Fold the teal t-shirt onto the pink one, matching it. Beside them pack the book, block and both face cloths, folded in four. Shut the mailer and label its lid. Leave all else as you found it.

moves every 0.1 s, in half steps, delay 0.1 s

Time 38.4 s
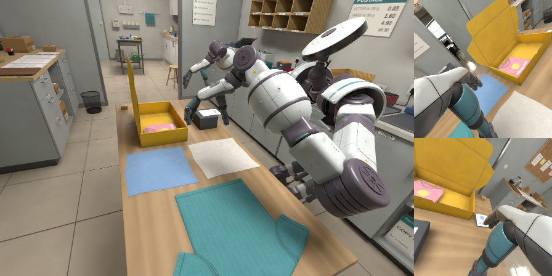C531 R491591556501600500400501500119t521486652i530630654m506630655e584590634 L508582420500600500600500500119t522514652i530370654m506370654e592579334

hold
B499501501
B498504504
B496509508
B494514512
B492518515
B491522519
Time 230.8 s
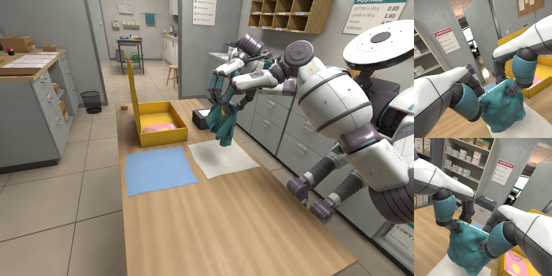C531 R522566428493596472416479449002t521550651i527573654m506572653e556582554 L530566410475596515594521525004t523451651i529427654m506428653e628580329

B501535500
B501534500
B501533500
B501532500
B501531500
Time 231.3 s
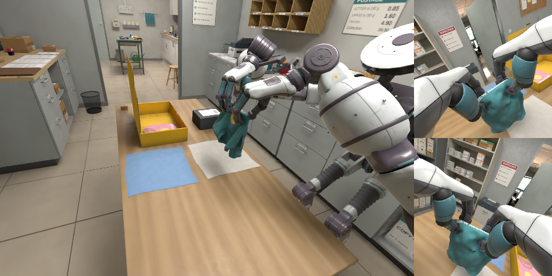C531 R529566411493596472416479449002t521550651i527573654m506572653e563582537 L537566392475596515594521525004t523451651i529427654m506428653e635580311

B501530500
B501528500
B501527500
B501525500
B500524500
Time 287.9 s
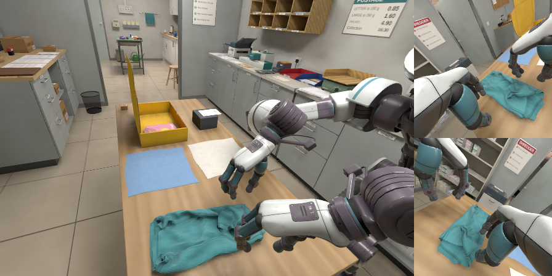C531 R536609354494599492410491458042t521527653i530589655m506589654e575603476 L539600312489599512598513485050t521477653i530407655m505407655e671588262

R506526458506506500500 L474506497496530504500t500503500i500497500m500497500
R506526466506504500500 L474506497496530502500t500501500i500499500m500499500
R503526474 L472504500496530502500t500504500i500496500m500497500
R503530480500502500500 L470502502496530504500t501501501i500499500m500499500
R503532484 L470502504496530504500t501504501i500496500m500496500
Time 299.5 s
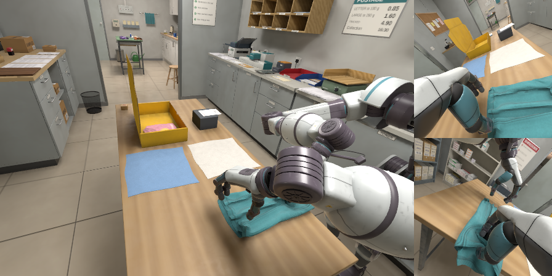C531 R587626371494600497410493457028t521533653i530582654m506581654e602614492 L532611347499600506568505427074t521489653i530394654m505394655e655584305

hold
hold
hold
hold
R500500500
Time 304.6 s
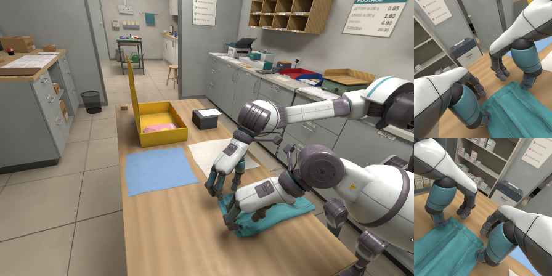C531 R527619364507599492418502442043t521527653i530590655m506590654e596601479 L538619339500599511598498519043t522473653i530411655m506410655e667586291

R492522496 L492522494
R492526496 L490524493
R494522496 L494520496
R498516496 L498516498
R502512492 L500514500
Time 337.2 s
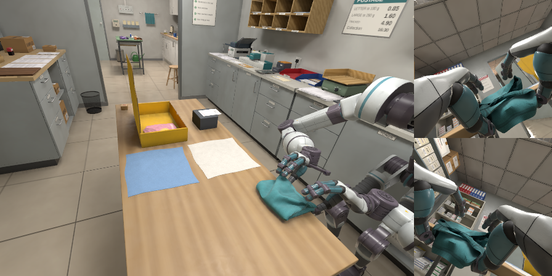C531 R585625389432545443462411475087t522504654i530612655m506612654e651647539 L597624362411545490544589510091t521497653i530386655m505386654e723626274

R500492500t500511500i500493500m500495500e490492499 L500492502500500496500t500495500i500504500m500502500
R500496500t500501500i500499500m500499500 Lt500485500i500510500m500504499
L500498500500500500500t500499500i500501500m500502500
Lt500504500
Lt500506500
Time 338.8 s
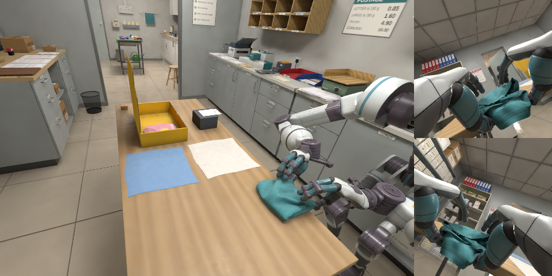C531 R586624387442557441451418469069t521513653i530602654m506603654e642639540 L596623364418557500556581513070t522488653i530397655m506397655e720620271

R500504498505494486500t500504500i500495500m500495500 L498504500507504488500t500496500i500505500m500505500
R500502498505498488500t500504500m500496500 L498504502505504488500t500496500i500504500m500504500
R500504500507500488500t500504500i500495500m500496500 L500504502503502488500t500496500i500505500m500505500
R500504500507500490500t500504500 L500502500503500488500t500496500
R500504498507500490500t500504500i500496500m500496500 L498502500503500488500t500496500i500504500m500504500
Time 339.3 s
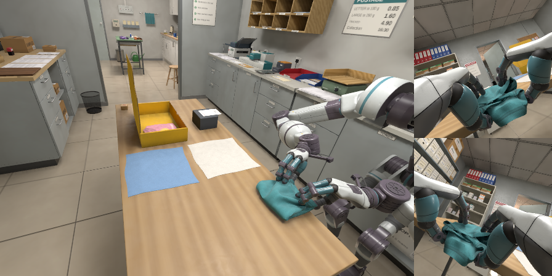C531 R586626386453567442443427463055t521519653i530595654m506595654e637632541 L596625365426567506567573515056t522481653i530405655m506405655e720616270

R500504498507500490500t500504500 L498502500503500488500t500496500
R500504500507500490500t500504500i500496500m500495500 L500504500503500488500t500496500i500504500m500504500e488482495
R500502500507500490500t500504500e480476499 L500504502503500488500t500496500
R500502500507498490500t500504500i500496500m500495500 L500504502503500488500t500496500i500505500m500505500
R500504500507500490500t500505500 L500504500503500488500t499496500m500503500
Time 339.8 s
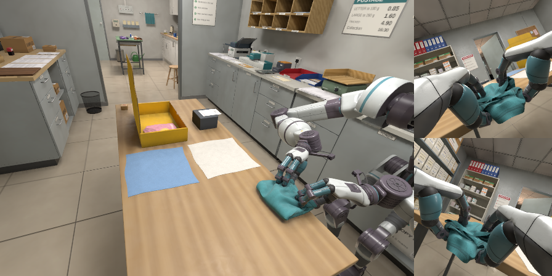C531 R586627386459574446437435459044t521525653i529589654m506589654e633628540 L596626365433574508574565517045t522476653i530411655m506411655e717613269

R500504500507500490500t500505500i500496500m500496500 L500504500503500490500t499496500i500504500m500504500
R500504498507500490500t500505500 L500502500503500490500t500496500m500503500
R500502500507500490500t501511498i500493499m500496499 L500502500503500490500t500499500m500501500
Rt502524493i500484496m500491497 Lt501490498i500507499m500504499
Rt503527492i500482495m500489497 Lt501482496i500512497m500507498
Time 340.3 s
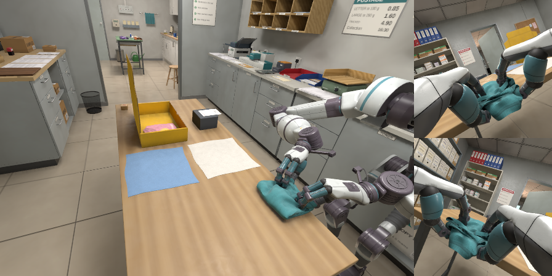C531 R587628386466580451431443455026t522536652i529582654m506584654e629624539 L596628365440580510580557519035t521471653i530416655m506415655e715610268

Rt501514496i500491497m500493498 Lt502481495i500513496m500508497
R496502500t499503499i500499500m500498500 Lt501489498i500507499m500505499
Rt499497501i500502501m500500501 Lt499499500i500500501m500501500
Rt498494502i500504502m500501501 Lt499505502i500497502m500500502
Ri500502501m500500501 Lt499504502i500498501m500501501
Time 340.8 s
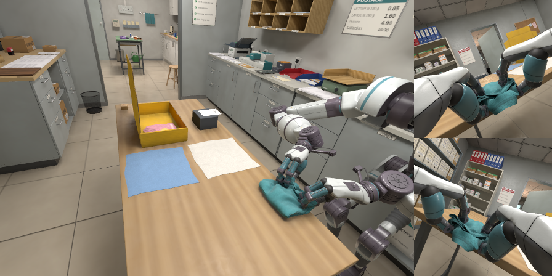C531 R587628386466580451431443455011t523544650i530575652m506577653e629624539 L597627365440580510580557519013t523457651i530426653m506421653e715610268

Ri500501501
Rt499498501i500501501 Lm500502500
Rt500498501 Lt499500500
Lt499501500
hold
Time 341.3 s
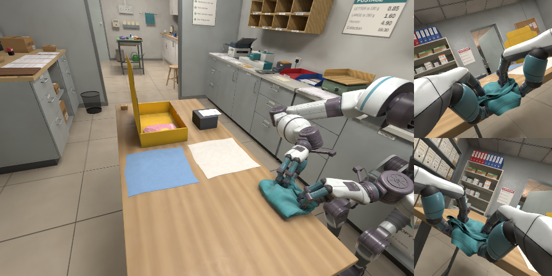C531 R587628386466580451431443455019t522538653i530578654m506577653e629624539 L596627365440580509580557519019t522462653i530424654m506422654e715610268

hold
R500502500t500499500i500501500m500501501 L500504500i500499500m500501500
R504502500 L504504502i500498500m500499500
R504504502 L506502502i500497501
R504504502 L506502502t500501501m500501500
R506502502 L504502502m500501499
R508502502t501513497i500492498m500495498 L506502502t501491498i500506498m500504498
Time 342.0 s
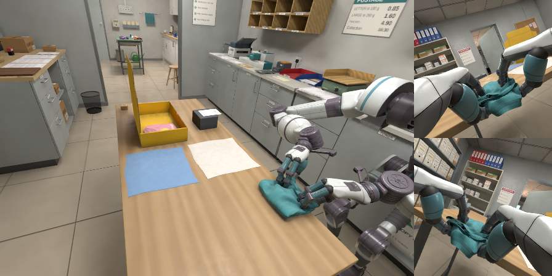C531 R588628387466580451431443455021t522537653i530579654m506579655e629624539 L597628365440580509580557519022t522463653i530421655m506420655e715610268

R506504502t502526491i500483494m500490496 L506502504t502481494i500512496m500508497
R506504502t504534486i500477491m500487495 L506502504t502478492i500514495m501509497
R508504504 L506504504t501484495
R508506504m500490496 L506504502i499510497
R506506502i498479492m501489496 L506504502e500496498
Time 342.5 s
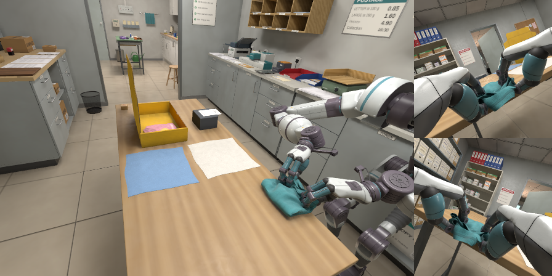C531 R590628387465580450432442455003t523551649i531574653m506575653e630624540 L599628366440580509580558519007t523452650i530427653m506424653e716611268

R506506502t503525489 L506506502t501486495i499512496m500507498e500496498
Ri499478491m501489496
Rt503526489i500477491m500489496 Lm500508498
Ri500476491 Lt501486495
Rt503526488m500488495
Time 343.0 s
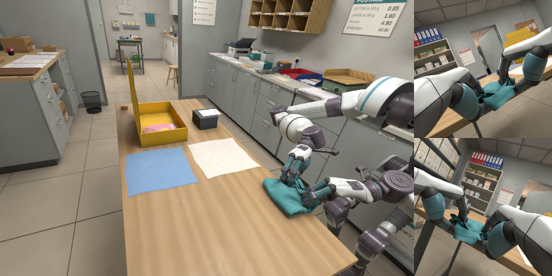C531 R591627388465580450432442455002t523551650i531575654m506573653e631624541 L600627367440579509579558518007t523452651i530426653m506424654e716610268

Rt503527487i498475490 Li500513496
Rm501487495
Lt501485495
Ri502474490
Lm500508497
Rt504528487 Lt501484494i499513495
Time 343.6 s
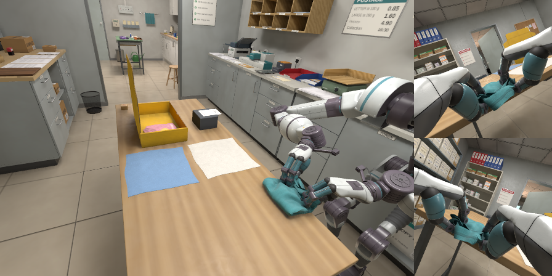C531 R591627388465580450432442455002t521551650i527575654m506572654e631624541 L600627367440579509579558518007t523452651i530426654m506424654e716610268

hold
Rm500487495
L500504500
R498500498502500496500t503529486 L498496500500500494500
R498490498504502494500i497474489 L496486500502498492500
R496482498506502492500 L494480500503498490500
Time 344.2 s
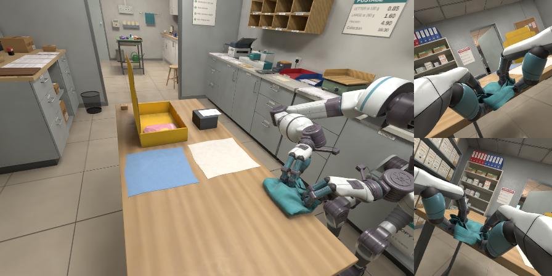C531 R591627388466580451431443455001t524551651i532573655m506571654e630624540 L600627367441580509580557518006t522452651i530426654m506425654e715609268

R496476498506500492500t502530486 L496476498501498490500i500514496m500507498
R496474498506500492500m500489495e475476487 L498472498500498492500
R498474498504502492500e475476487 L498472500502500492500
R498474498504502494500i497474489m501489495 L496474498500500492500t501483494i499514495
R498474498506502494500t502531486 L496474498500498492500t501482494i499515495m501506498e480470499
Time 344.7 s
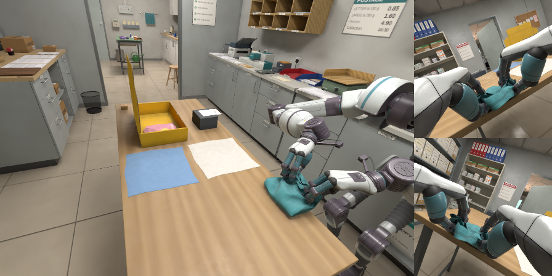C531 R590621388471585456427451453000t524550651i533572655m505568654e624619537 L599620366448585510584549521005t523452651i530427654m506428654e711604268

R496474498506502492500m501489495 L498474500501498490500
R496476498504500492500t502531485i489481491 L498476500501498490500m500507497
R498486500504500496500t503532485 L498484498t502480493
Ri490479491 Li499515494m500507497
Ri494477489
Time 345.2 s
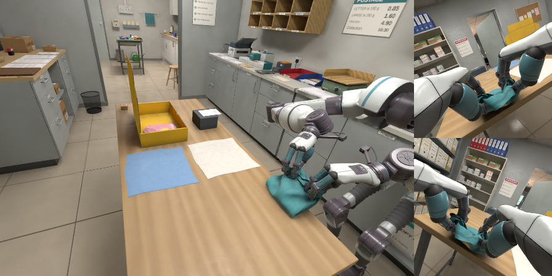C531 R590615387475588460424456452000t521552651i534570654m506568654e619615533 L599615366454588509587544522005t522453652i530427655m505428654e706598268

Rt505531485i497474488m501488494 L500500500i500516494m501507497
R500500500
hold
Ri495474488
hold
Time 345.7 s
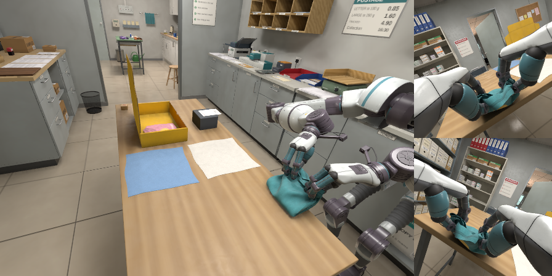C531 R590615387475588460424456452000t523552651i535570655m505567653e619615533 L599615366453588509587544522005t523453652i530428654m506429654e706598268

Rt503532485
hold
Ri498473488
hold
hold
Rt505532484m501488494
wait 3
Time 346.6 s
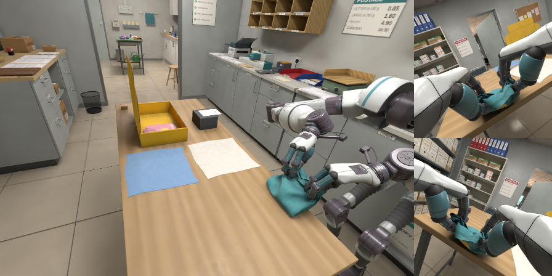C531 R590615387475588460424456452000t521552652i530572655m504567653e619615533 L599615366453588509587544522005t523453652i531428654m506429654e706598268

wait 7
R488482495502500496500 L488482495502500496500
R475464491506500492500 L477464489503500490500
R469454486507500490500 L471456486503500488500e476456501
R471454486507500490500 L469456486503500488500
R471454488509500490500 L471454486501500488500
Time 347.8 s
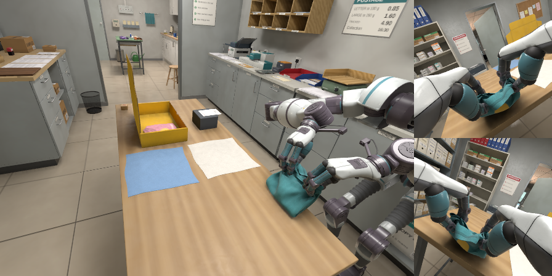C531 R585608385480591463422462450000t521552652i530572655m504567653e615611528 L594608364459591511590537523005t523453652i531428654m506429654e703593268

R471454488509502490500 L473454486501500488500
R471454488506502492500 L471454486503500488500
R471454486506500492500e472464466 L471454486503500490500e476462505
R471452488506500492500 L473452486500500492500
R471450488506500494500 L473450486500500492500
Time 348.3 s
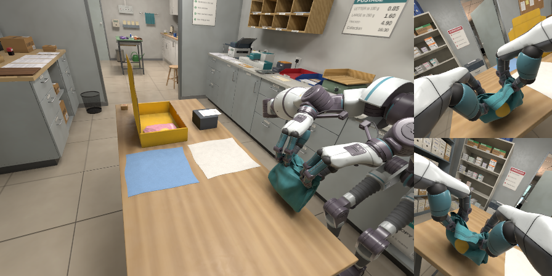C531 R578597382487594469419472449000t521552652i530571655m504567653e606603518 L587597361469594512593528523005t523453652i531428654m506429654e696583269

R471452488504500494500 L471452486500500492500
R471452488504502494500 L471452486500500494500
R471450488504500496500 L471450486500500494500e479466509
R471448486504500496500 L471448484500498494500e479464509
R471448488504500496500 L471448486500498494500e477466513
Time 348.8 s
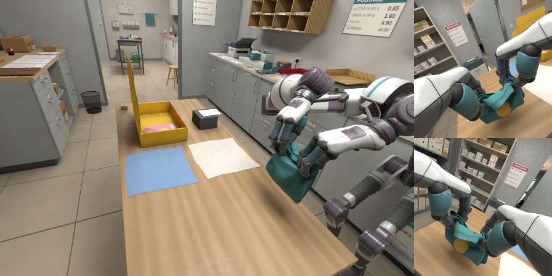C531 R569583379493596474417479447000t521552652i530572655m504567653e600594509 L579583357476596513595521523005t523453652i531428654m506429654e690574272

R471452488504502496500 L473452486500500494500e479470513
R482470493 L484470491
R494492498502500500500
L500500500
R500500502500500500500 L500498500500500500500
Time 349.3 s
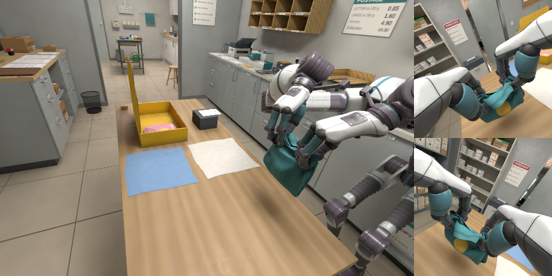C531 R564575377495597476417483447000t521552652i530572655m504567653e597588502 L574575354479597513596517524005t523454653i531428654m506429654e685568275

hold
hold
hold
hold
hold
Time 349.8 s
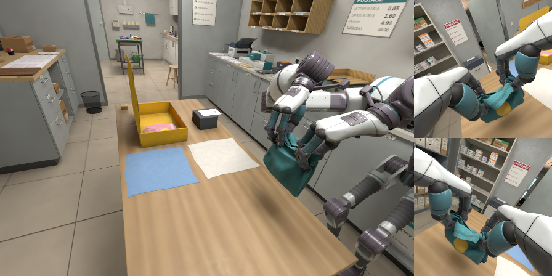C531 R565575377495597476417483447000t521552652i530572655m504567653e597588502 L574575354479597513596517524005t523454653i531428654m506429654e685568275

hold
hold
hold
hold
hold
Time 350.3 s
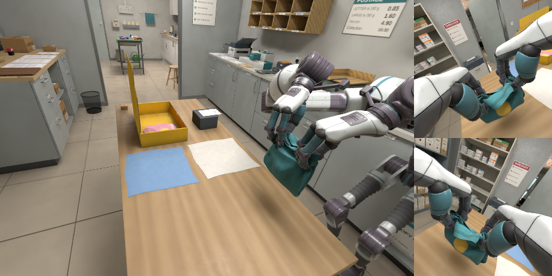C531 R565575377495597476417483447000t521552652i530572655m504567653e597588502 L574575355479597513596517524005t523454653i531428654m506429654e685568275

hold
hold
hold
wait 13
B505495500
B513487500
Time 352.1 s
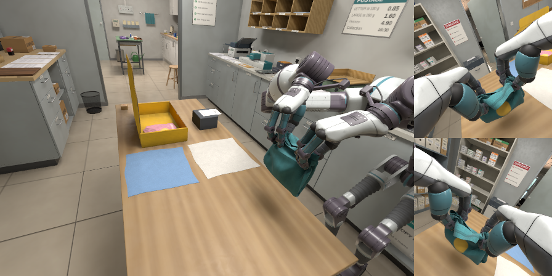C531 R564575377495597476417483448000t521552652i530572655m504567653e597588502 L574575355479597513596517524005t523454653i531428654m506429654e685568275

B522479500
B528474500
B530471500
B529472500
B524477500
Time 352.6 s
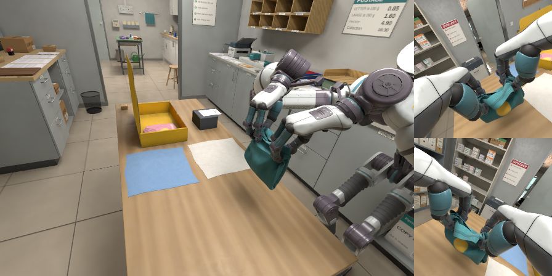C531 R547575384495597476417483448000t521552652i530572655m504567653e582588508 L557575361480597513596517524005t523454653i531428654m506429654e670568280

B516485500
B507493500
B501498500
B499498500
B500495500
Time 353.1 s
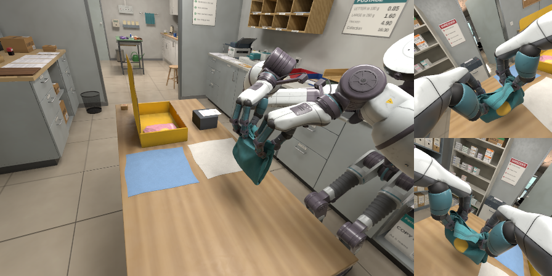C531 R540575387495597476417483447000t521552652i530572655m504567653e572588512 L549575364479597513596517524005t523454653i531428654m506429654e660568284

B502491500
B503487500
B503485500
L500500500 B504483500
B504480500
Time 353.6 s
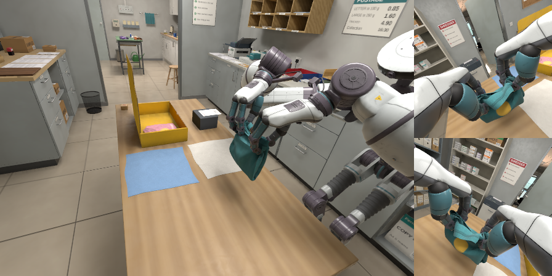C531 R536575392495597476417483447000t521552652i530572655m504567653e569588516 L546575369479597513596517524005t523454653i531428654m506429654e658568289

B504478501
B505476501
B505474500
B505472500
B506470500
